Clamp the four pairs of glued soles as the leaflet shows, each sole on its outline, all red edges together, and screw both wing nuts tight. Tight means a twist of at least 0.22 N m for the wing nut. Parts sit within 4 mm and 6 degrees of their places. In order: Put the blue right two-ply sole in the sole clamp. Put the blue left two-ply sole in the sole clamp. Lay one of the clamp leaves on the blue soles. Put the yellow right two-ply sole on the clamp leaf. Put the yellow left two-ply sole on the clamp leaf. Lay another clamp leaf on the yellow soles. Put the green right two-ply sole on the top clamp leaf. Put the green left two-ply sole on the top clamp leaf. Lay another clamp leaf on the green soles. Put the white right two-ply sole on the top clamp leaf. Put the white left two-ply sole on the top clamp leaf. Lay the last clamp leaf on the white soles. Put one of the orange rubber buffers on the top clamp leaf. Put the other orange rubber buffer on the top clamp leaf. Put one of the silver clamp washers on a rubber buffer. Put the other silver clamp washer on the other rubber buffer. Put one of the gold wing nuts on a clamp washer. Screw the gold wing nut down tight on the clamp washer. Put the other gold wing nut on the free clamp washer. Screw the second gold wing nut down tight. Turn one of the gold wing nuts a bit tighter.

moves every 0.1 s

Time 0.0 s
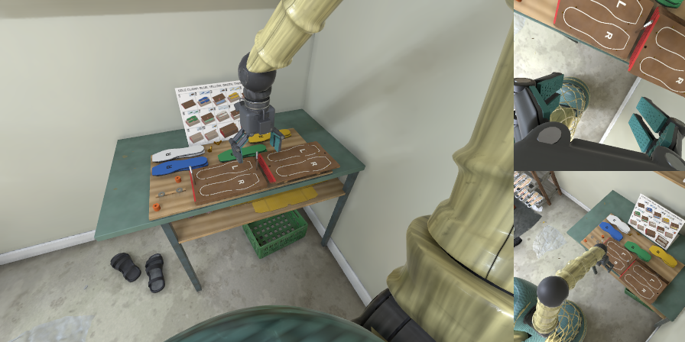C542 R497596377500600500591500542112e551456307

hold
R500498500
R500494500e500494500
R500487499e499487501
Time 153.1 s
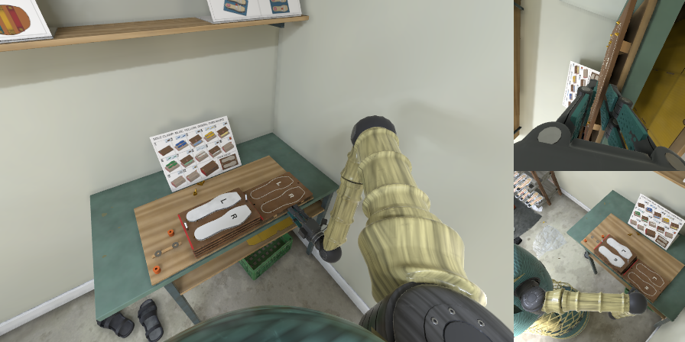C542 R541700400450501586500600500018e582584380

hold
hold
R499501502e505503498
R498503504e509503497
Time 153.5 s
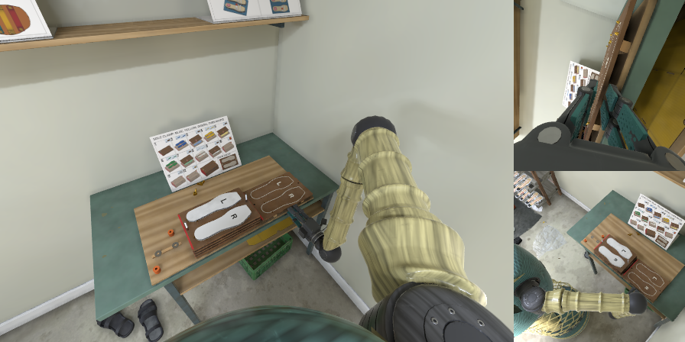C542 R541701401450500586500600500018e583584380

R496502507500499500500e511503496
R493500509e509500497
R494499509e505500498
R495499508500500500500
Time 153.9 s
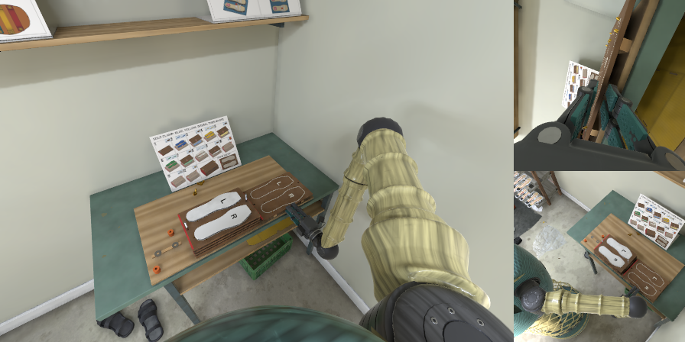C542 R539701404449500586500600500017e586585379

hold
hold
R500500499500500500482
hold
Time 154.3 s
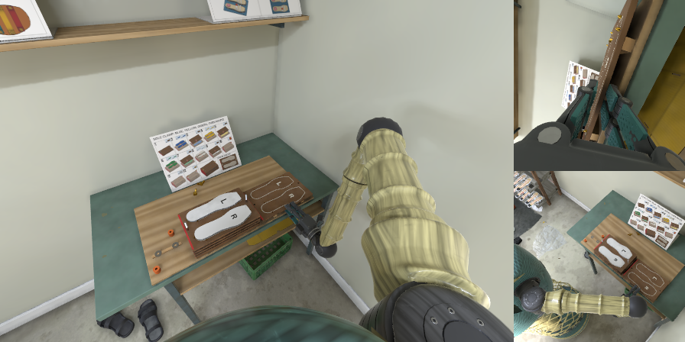C542 R538701406449500586500600500016e586585379

hold
R499499500
hold
hold
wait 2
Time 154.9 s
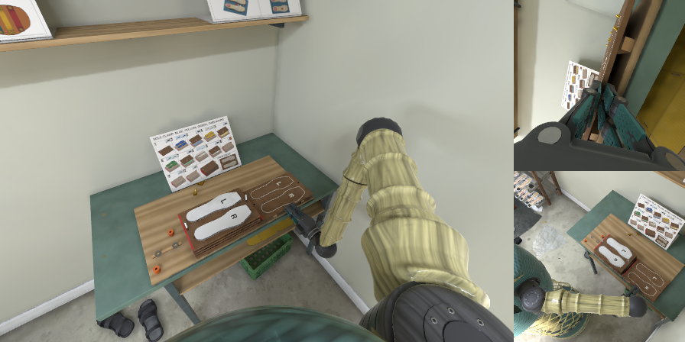C542 R538702405449500586500600500008e586585379

R500498500
hold
hold
hold
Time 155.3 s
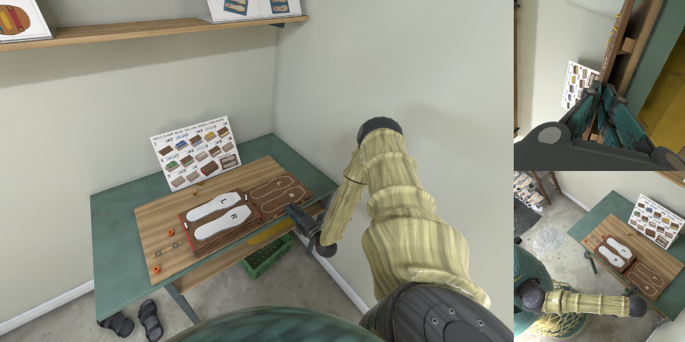C542 R538701406449501586500600500008e586584379

R503500494
R506500488
R509500484
R510499484
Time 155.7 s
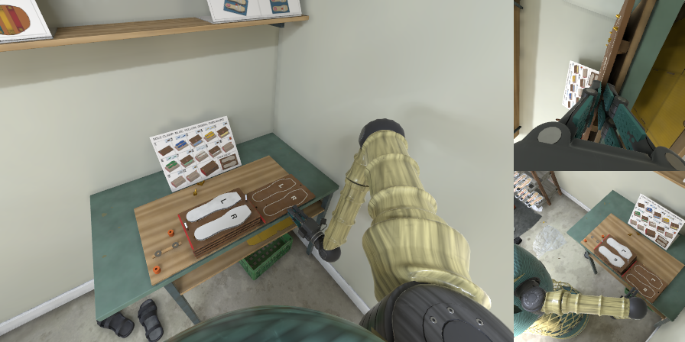C542 R541702400449500586500600500008e588585378

R509500485
R507500488e515504494
R504500492e513503495
R502499497500500500512e507501497
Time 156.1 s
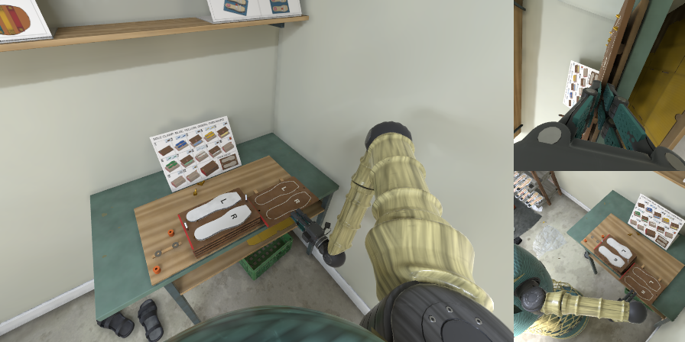C542 R543702396449500586500600500008e592586377

Re503499499
R500499500
R500500499
R499499500
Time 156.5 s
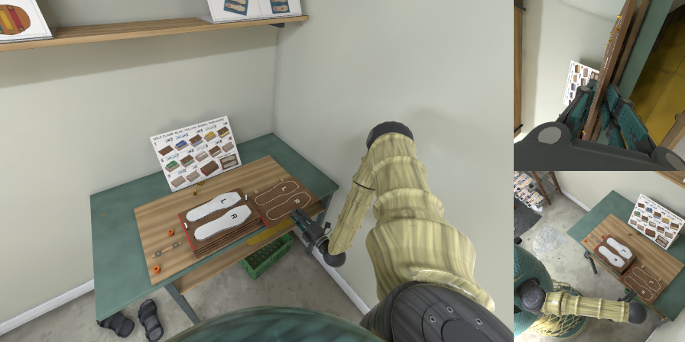C542 R544702396449500586500600500020e593586376

R495500506
R492501511
R491501514
R492500513
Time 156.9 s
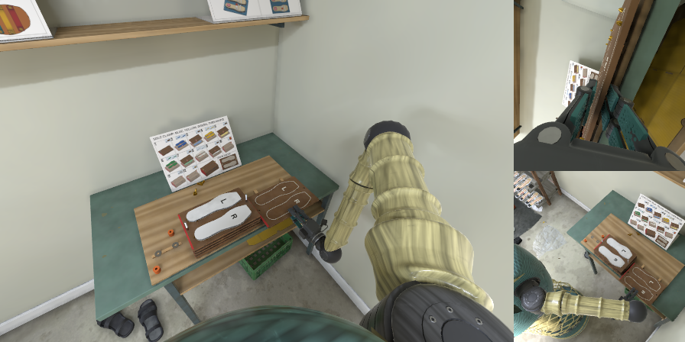C542 R541702401449500586500600500020e591586377

R494499508
hold
hold
R500500499500500500480
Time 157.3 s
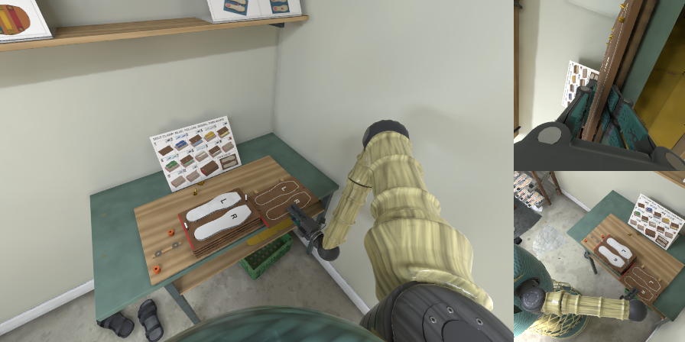C542 R540702402449500586500600500020e590586377

hold
hold
hold
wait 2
R499490500
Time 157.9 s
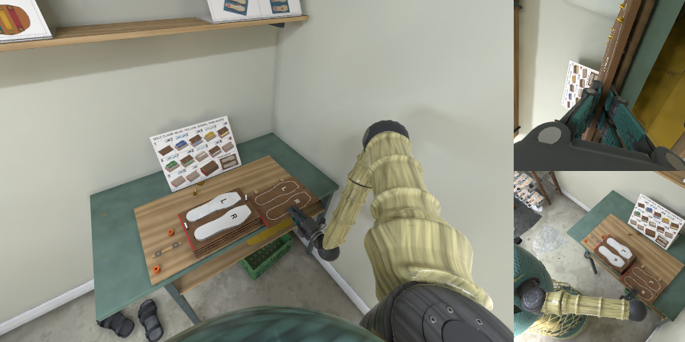C542 R540702402449500586500600500008e590586377

R499480500
R499468500
R500460499
R500456499e510462495
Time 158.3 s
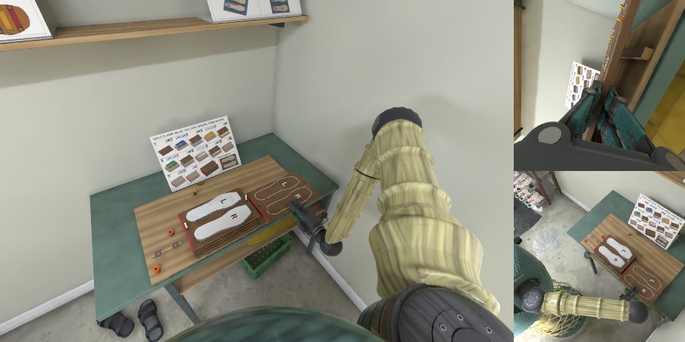C542 R540690402449502586501600499008e594574376

R499456499
R495459499
R491463496
R481471491
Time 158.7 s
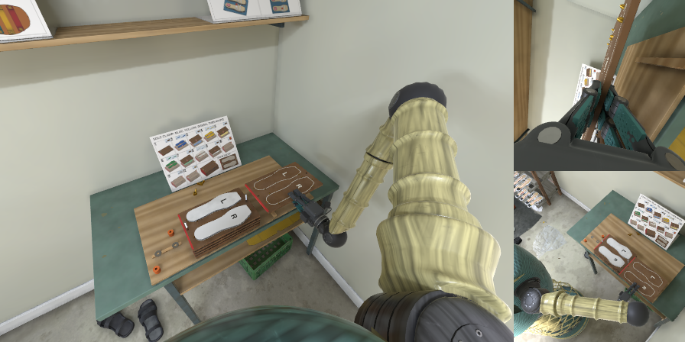C542 R538672401449502586501600499008e597557373

R469479486
R460487482
R455491479502499501500
R454492478e473513512
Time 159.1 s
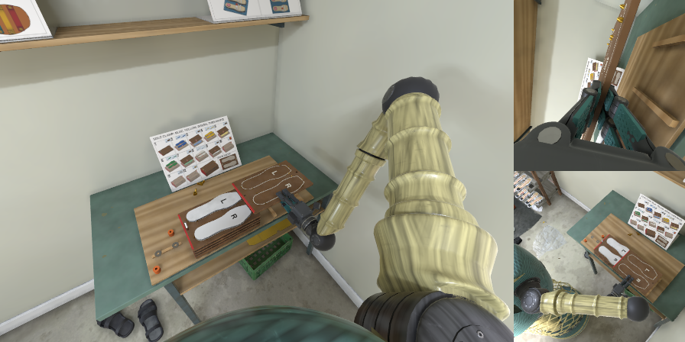C542 R522666394450500586501600500008e591557376

R454492478e468510513
R453491478501498501500
R452491478
R453492478501498501500
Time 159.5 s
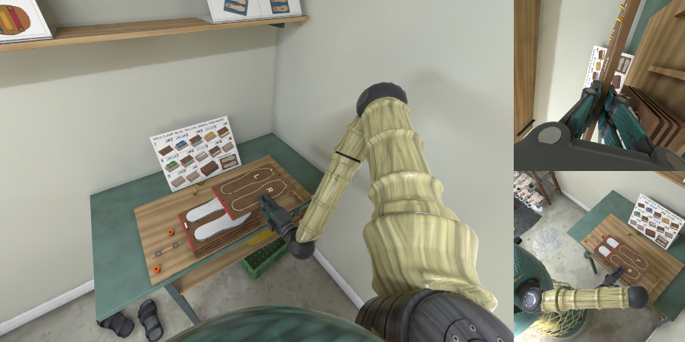C542 R502663386449500586500600500008e577562381

R454492478e485523505
R454492478e485526504
R456492478502499501500e475521507
R456492479e480525505
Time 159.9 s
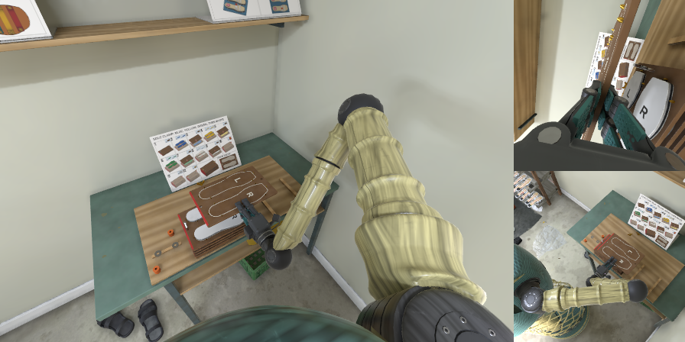C542 R481660376448499586500600501008e567571384

R459493481501498501500
R472494486
R483496491
R492498496
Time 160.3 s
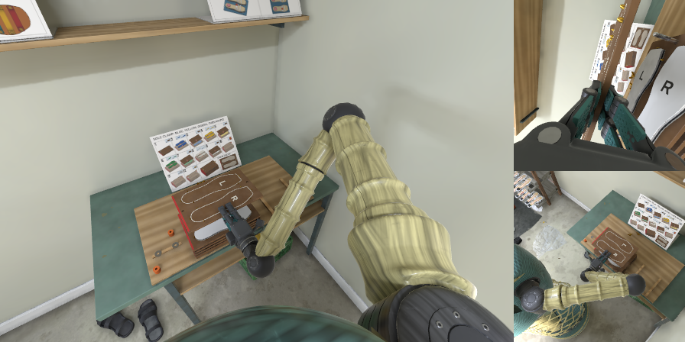C542 R468658371447499585499600501008e559577386

R497499499501500501500
hold
hold
R500508500
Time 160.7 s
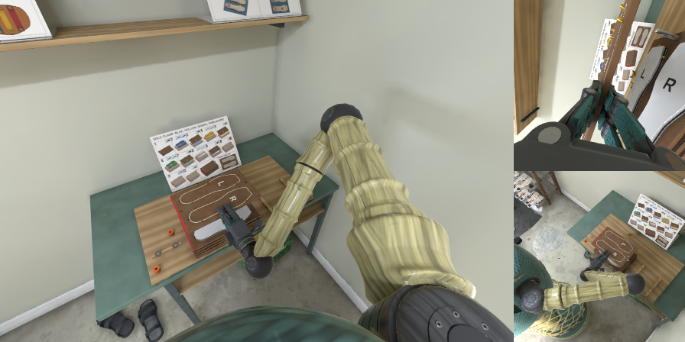C542 R467658370447498585499600501008e559577386

R499518501
R499527502501499500500
R500530502e497524499
R499526501501501500500e504530497
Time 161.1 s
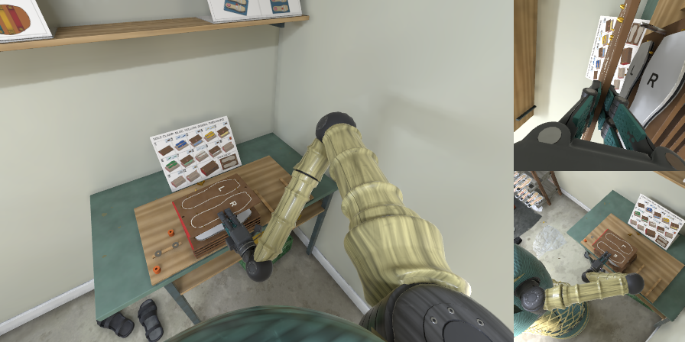C542 R467668371446498584499600502008e557585386

R496519500e510530496
R496512499500501500500e507520497
R498508499
R500505499
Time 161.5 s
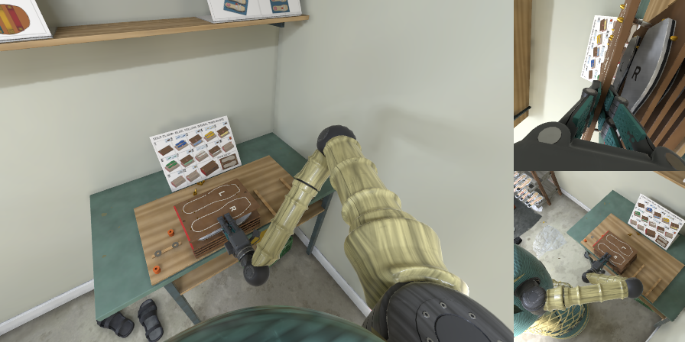C542 R466675371448498585499600501008e559594384

R500505499
R500504499
R500502499
hold
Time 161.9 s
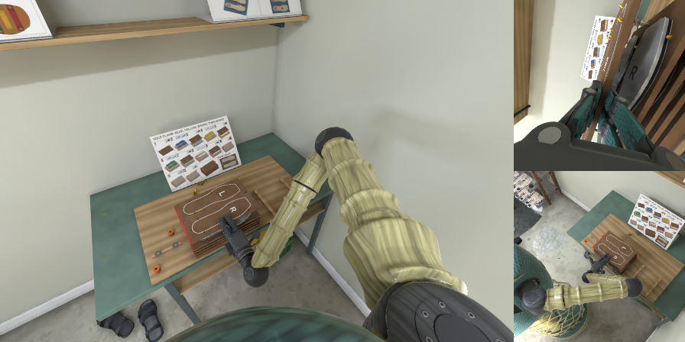C542 R466676371448497586500600503008e558596384

hold
R500500499499500502500
R500500498
R500500498499501502500e508506499
R500500497e511510497
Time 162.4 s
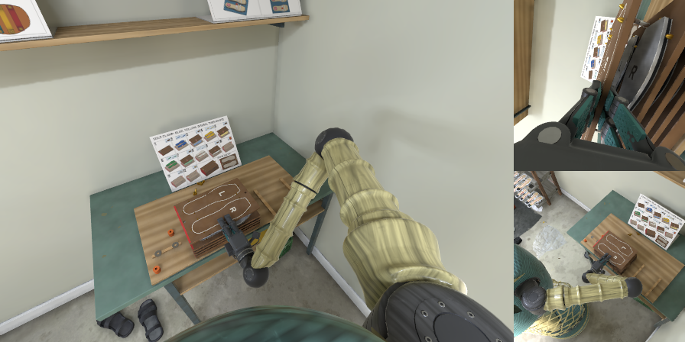C542 R466676371449497586500600503008e558597384

R501500498
R500499499500500501500
hold
hold
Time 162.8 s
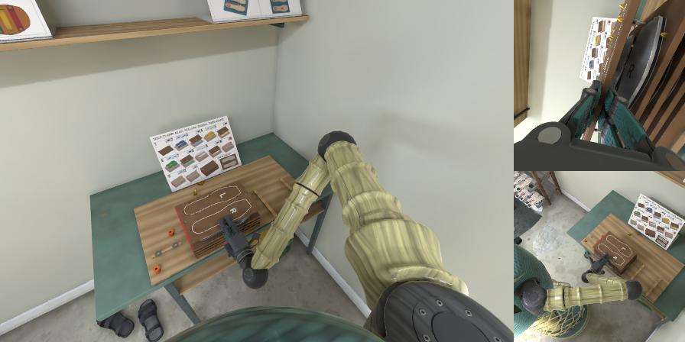C542 R466677371450498586499600501008e560599383

R500502499
R500505500501500500500
R500508500499500499500
R500508499497500498500
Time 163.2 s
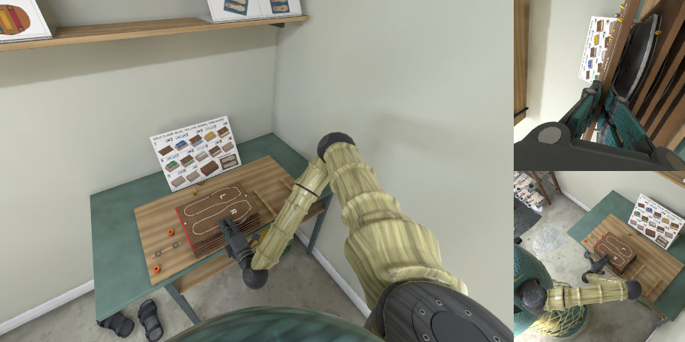C542 R466679371450500586500600500008e560600383

R500506499496500498500
R500505499496500497510
R500500499498500498507
R500498500499500499500
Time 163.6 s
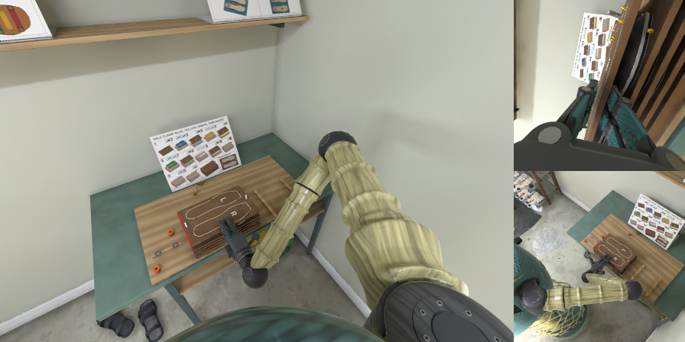C542 R466681371450506586503600495017e561598384

R500499500
hold
hold
hold
hold
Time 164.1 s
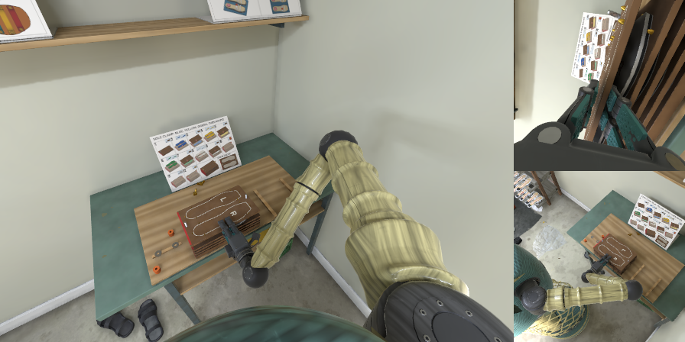C542 R466681371450507586504600494015e561598384

R502499495
R506499490
R508500487
R508501486
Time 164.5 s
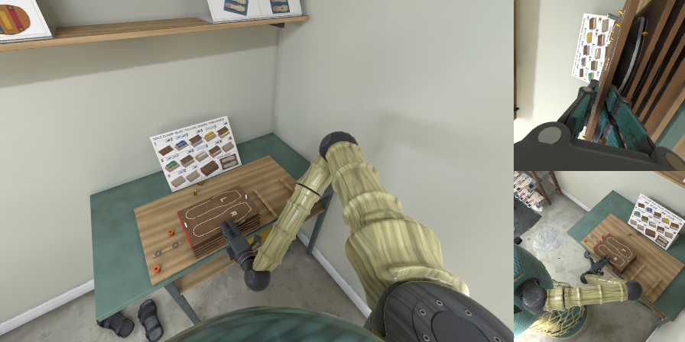C542 R468681367450507586504600494015e562599383

R507504488
R505506491
R505504491e506509498
R506501490e511511496
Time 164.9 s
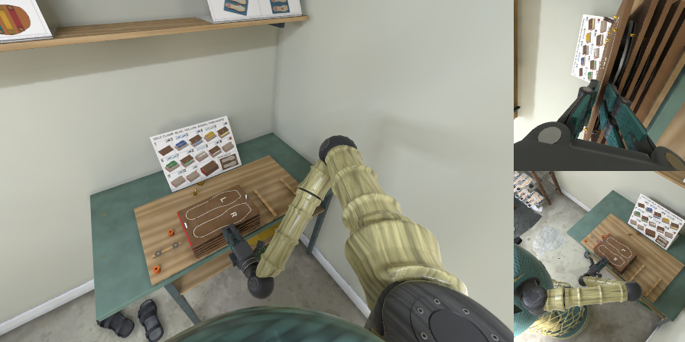C542 R470682363450507586504600494015e563603382

R504500494e514510496
R499498501e513505497
R497498504e508502498
R498499503
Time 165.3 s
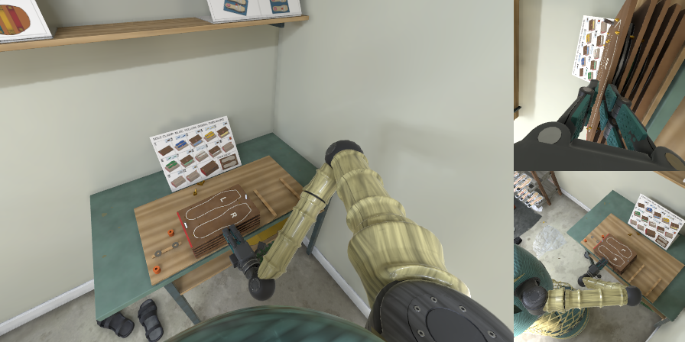C542 R471682362450507586503600494015e567605381

R498500502
R498499503
R499500502
hold
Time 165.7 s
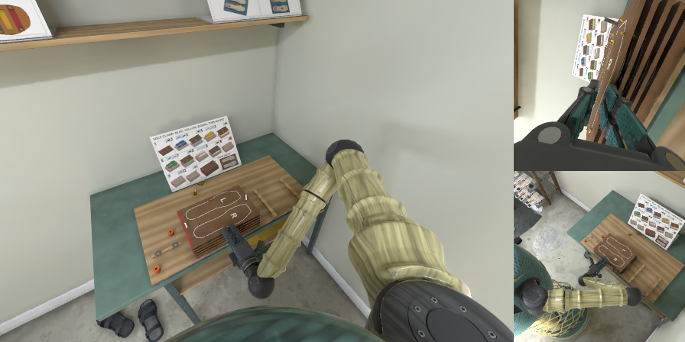C542 R470682363449507586503600494015e567605381

R499500500
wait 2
R502499497
R504497493
R506488490
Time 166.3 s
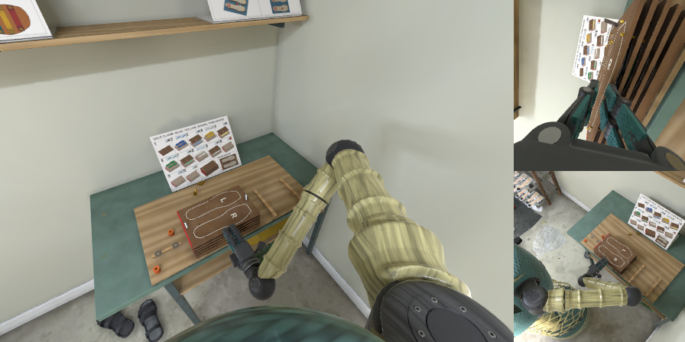C542 R471681362450507586503600494015e568605381

R505478489500499500500
R500467492500497498500
R493462495500493496533
R482470494500485492500
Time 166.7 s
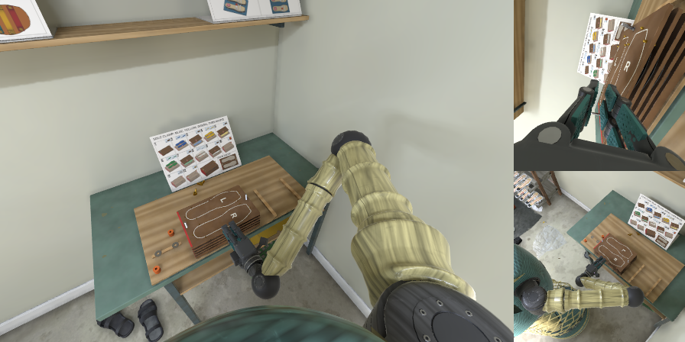C542 R471669358445509583507600494016e571595382

R472481491500476488500
R465493488500469486500
R461501486501464485500
R459504484503460485500
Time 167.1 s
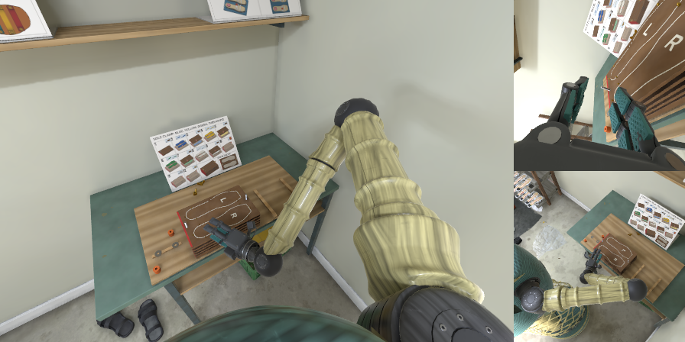C542 R457664354418522553527596502048e566569385

R459505484504459486500
R460506484506461484500
R460506485508465482500
R462505486509471480500e446451489
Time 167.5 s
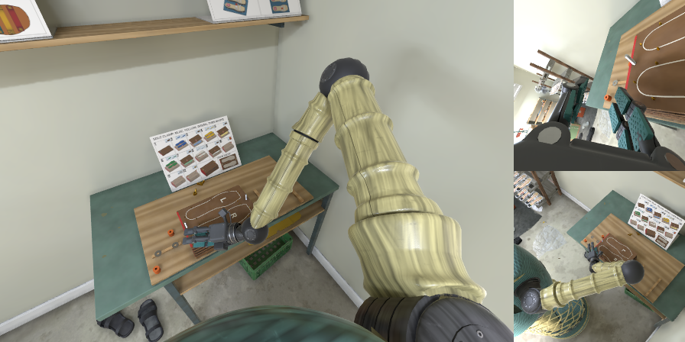C542 R439667347408540506539587530048e548545383

R465505487510477479500
R469504488510482480500
R473504490510487480500
R477503492510490481500
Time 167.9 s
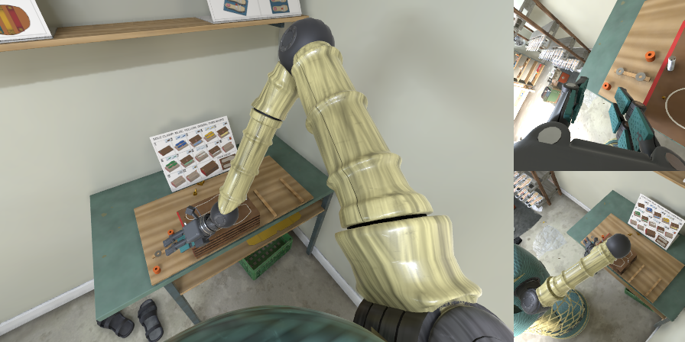C542 R426669343425565490551567554048e519525374

R480503493509491482500
R480503493509491481500
R479503492510491479500
R477503492510490478500
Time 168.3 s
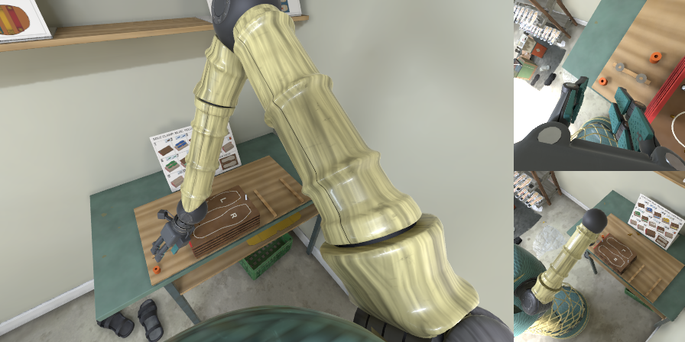C542 R417670340449585491558543569048e488509355

R474503491510489476500
R472503490510487473500
R472503490509486472500
R477502492506489478500
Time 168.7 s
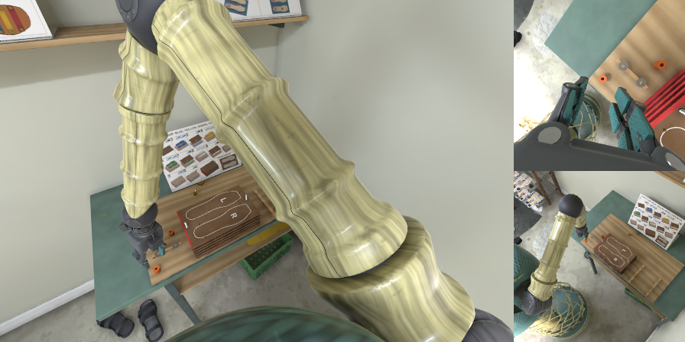C542 R405672336487599497554510584048e465506336

R485502495503493486500e481512490
R494501499502496494500e492507497
Re498502499
R500500500500500500500
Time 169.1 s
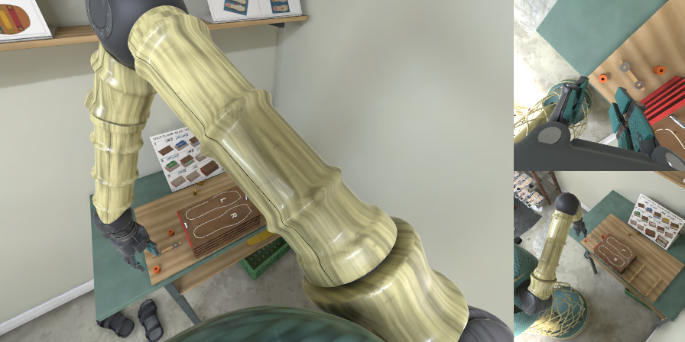C542 R401672335500600500548500588048e460509333

R500500499
hold
hold
hold
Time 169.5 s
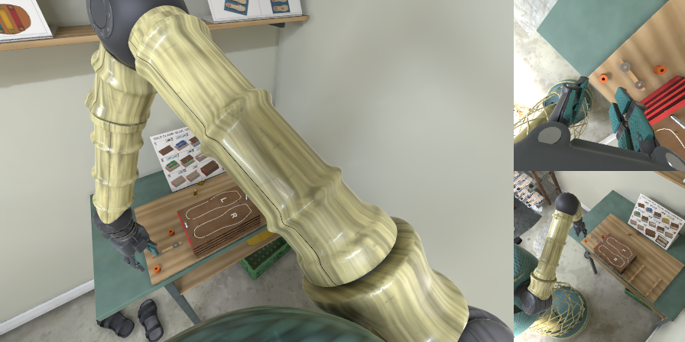C542 R402672335500600500549500587048e460509333

R501501501
R501501502
hold
hold
